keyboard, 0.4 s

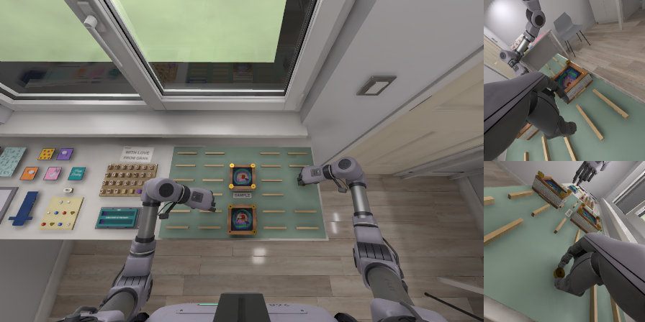R 307 790 191, -4 100 0, -100 -4 0, 9, tips 15 28 124, 22 60 125, 5 44 72, -11 40 64, -27 38 57. L -148 706 69, 4 100 -1, -98 4 18, 26, tips 15 -18 125, 23 -74 126, 5 -44 74, -11 -40 66, -27 -38 60. Base. Head 0 69. Camera 814, 0 93 36, 100 0 0

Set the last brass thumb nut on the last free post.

R> a11 r28 s9 x9 thumb 1 1 0 index 0 -4 -1 middle 0 0 -4 ring 0 0 -4 little 0 0 -2
